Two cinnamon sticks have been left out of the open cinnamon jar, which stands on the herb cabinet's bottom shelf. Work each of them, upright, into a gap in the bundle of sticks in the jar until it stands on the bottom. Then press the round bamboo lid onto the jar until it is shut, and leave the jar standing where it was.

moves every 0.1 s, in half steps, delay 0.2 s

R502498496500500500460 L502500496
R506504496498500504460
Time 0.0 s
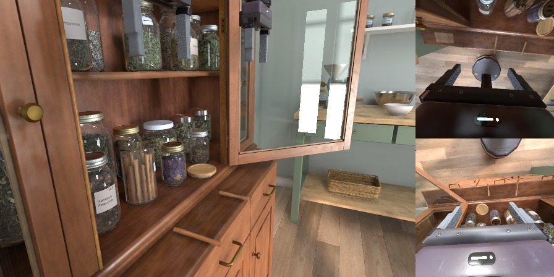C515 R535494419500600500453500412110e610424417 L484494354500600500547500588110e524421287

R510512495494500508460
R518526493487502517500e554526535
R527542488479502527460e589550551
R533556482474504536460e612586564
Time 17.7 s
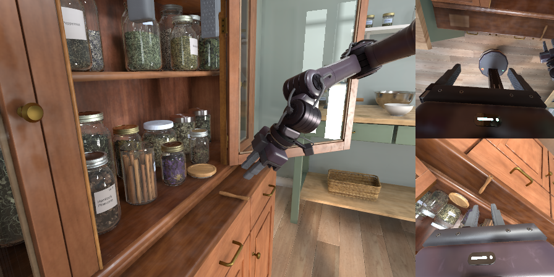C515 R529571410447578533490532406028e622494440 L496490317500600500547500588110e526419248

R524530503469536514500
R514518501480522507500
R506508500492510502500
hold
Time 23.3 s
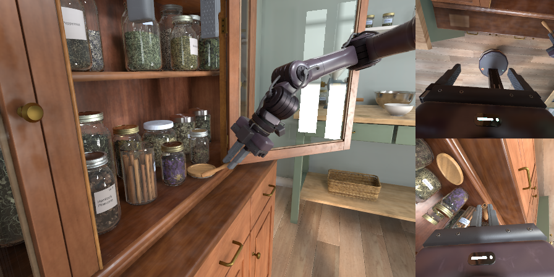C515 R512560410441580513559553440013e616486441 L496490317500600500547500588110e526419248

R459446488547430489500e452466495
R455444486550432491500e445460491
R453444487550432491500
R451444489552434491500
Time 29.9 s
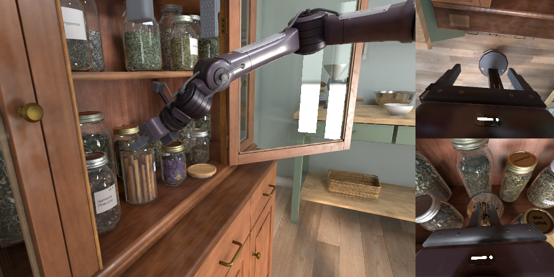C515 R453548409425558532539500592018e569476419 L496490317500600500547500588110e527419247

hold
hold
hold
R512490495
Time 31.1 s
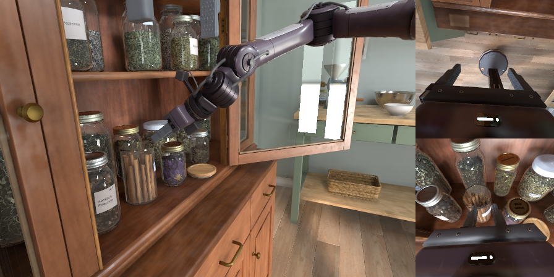C515 R473541411425557532539500592048e587470432 L496490317500600500547500588110e527419247

R566550576505500510540
R561554579505500510540e580544528
R555556579504500508528e575554520
R544560574502500506500e553552509
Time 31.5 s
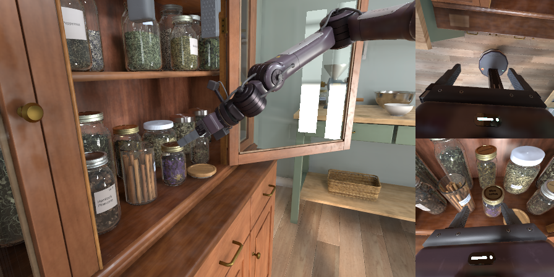C515 R489550426422553533539500592089e605475439 L496490317500600500547500588110e526419248

R532560564502500506500e526540503
R521558555e506532498
R513554545e500538496
R508538532e498530496
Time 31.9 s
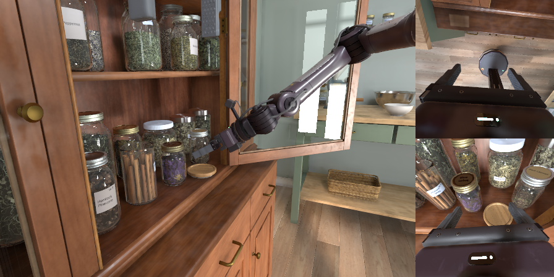C515 R498564442420549534539500592110e613485441 L496490317500600500547500588110e526419248

R507524518 L502500496
R502508506
hold
hold
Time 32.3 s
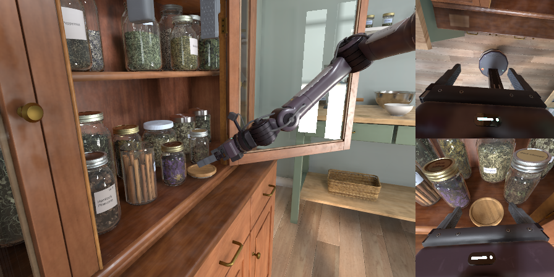C515 R499572449420549534539500592110e613489440 L496490317500600500547500588110e526419247

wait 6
R500498498
R500498496
hold
hold
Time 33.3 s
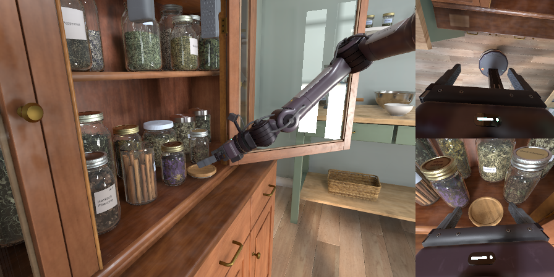C515 R499572449420549534539500592110e613489440 L496490317500600500547500588110e526419247

hold
R498504500
R492510502
R486518503
R482526503
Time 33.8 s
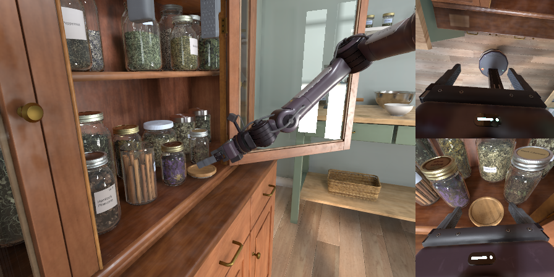C515 R498573449420549535539500592110e612489440 L496490317500600500547500588110e526419247

R484526503
R490522503
R496520500
R498518500
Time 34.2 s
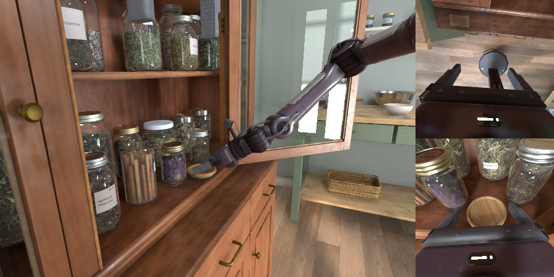C515 R494578450420549534539500592110e607493438 L496490317500600500547500588110e526419247

R498512500
R498506500
R500502498
hold
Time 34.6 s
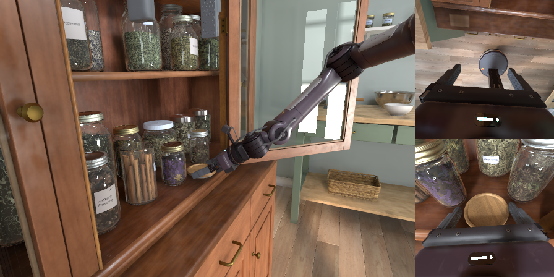C515 R494582451420549535539500592110e605495437 L496490317500600500547500588110e526419247

hold
R502498498500500500479
hold
hold
hold
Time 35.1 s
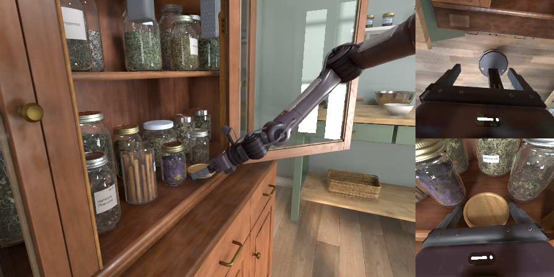C515 R494582450420549534539500592110e605495437 L496490317500600500547500588110e526419247

hold
hold
R502488498
R504474498
R506448496
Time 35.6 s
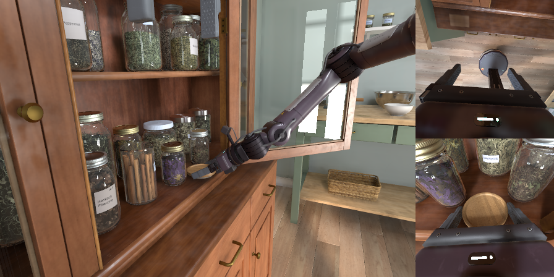C515 R494582450420549534539500592101e605495437 L496490317500600500547500588110e526419247

R508428494
R506410494e531456514
R504400494e535452512
R499396490e533460508
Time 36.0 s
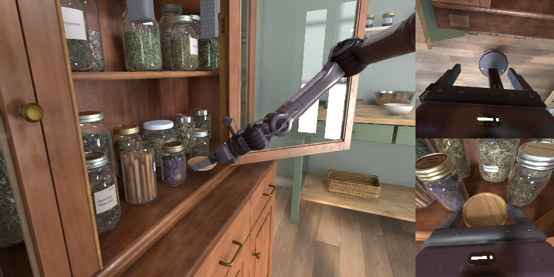C515 R495570450420549534540500592101e612487440 L496490317500600500547500588110e526419247

R495400484e522464505
R480418469
R465436456
R451454441
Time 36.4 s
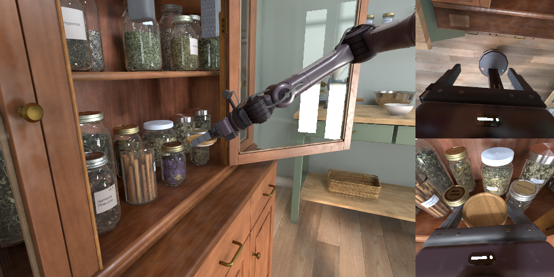C515 R494549447420549535540500592101e617479441 L496490317500600500547500588110e526419247

R442468433
R440476431
R448480437
R463484454
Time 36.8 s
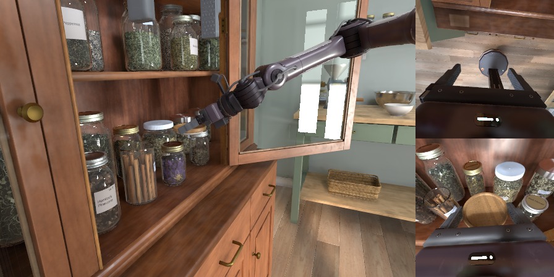C515 R482540434420549534539500592101e604478439 L496490317500600500547500588110e526419248

R478490473
R491494486
hold
hold
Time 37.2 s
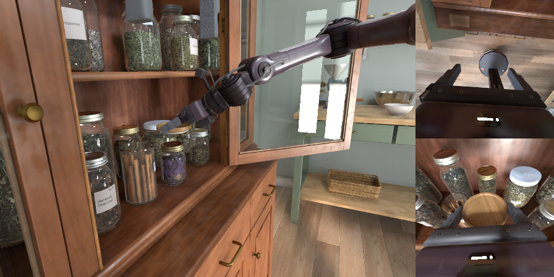C515 R475538426420549535540500592101e597479437 L496490317500600500547500588110e526419247

hold
hold
R494498492e484494493
R481498483
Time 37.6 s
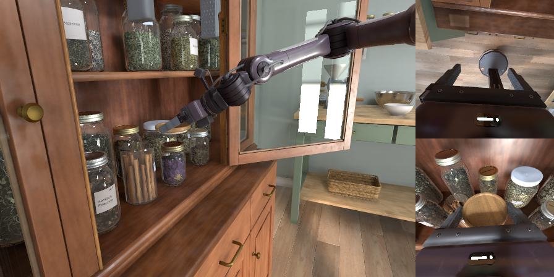C515 R475538426420549534539500592101e597479437 L496490317500600500547500588110e526419247

R464496472
R452498463
R444500457
R441498455
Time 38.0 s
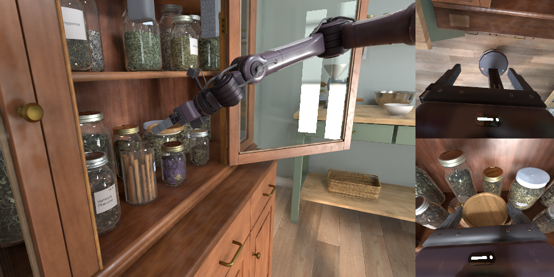C515 R467538421420549534539500592101e589479433 L496490317500600500547500588110e527419247

R446498457
R454502461
R468508472
R481510485
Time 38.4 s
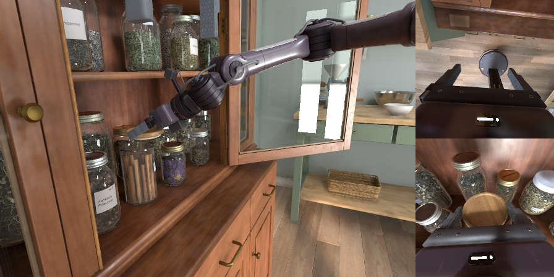C515 R455538412420549535540500592101e576481425 L495490317500600500547500588110e527419247

R492514494
R500518498
R504516500
R504512500
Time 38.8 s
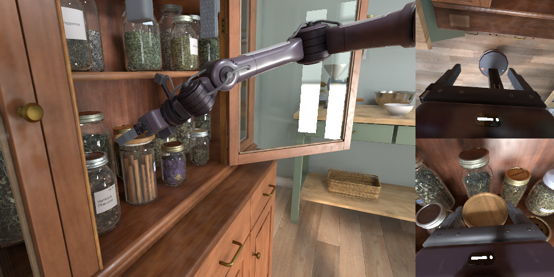C515 R451542410420549535540500592101e573483423 L496490317500600500547500588110e527419247

R502508500
R502506500
hold
hold
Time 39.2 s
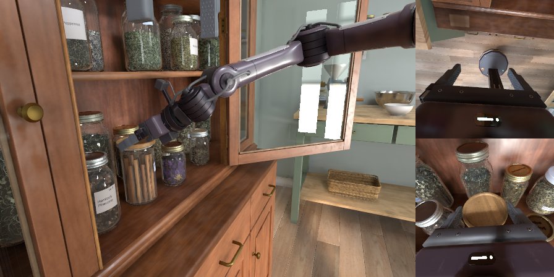C515 R451544410420549535540500592101e573484422 L496490317500600500547500588110e527419247

hold
hold
hold
hold
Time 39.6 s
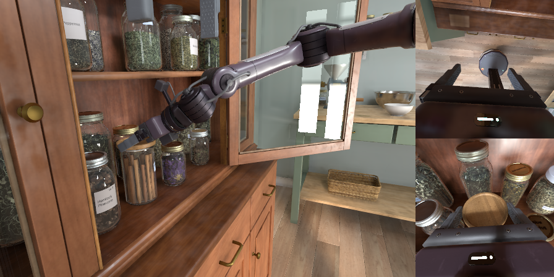C515 R452545410420549534539500592101e573484422 L496490317500600500547500588110e527419247

R504498500
hold
hold
hold
